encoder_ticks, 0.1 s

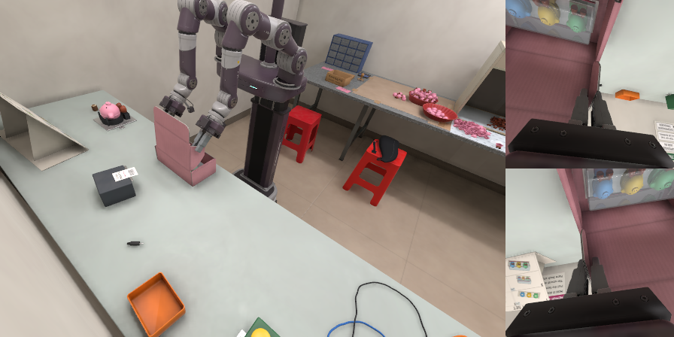R joints -14 46 19 109 14 -40 -2, 546 -106 175, 71 2 -70, -2 100 0, 12. L joints -12 51 9 117 12 -43 -1, 542 116 179, 72 -1 -70, 1 100 0, 12. Torso joints 829. Base. Camera 1021 692 739, -64 -41 -66, -62 78 12
1891,2573,2263,3291,2207,1592,2028,12,1906,2626,2146,3381,2190,1563,2039,12,829,0,0,2048

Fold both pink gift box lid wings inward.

1861,2579,2257,3282,2297,1592,2010,12,1877,2632,2140,3370,2270,1571,2026,12,829,0,0,2048
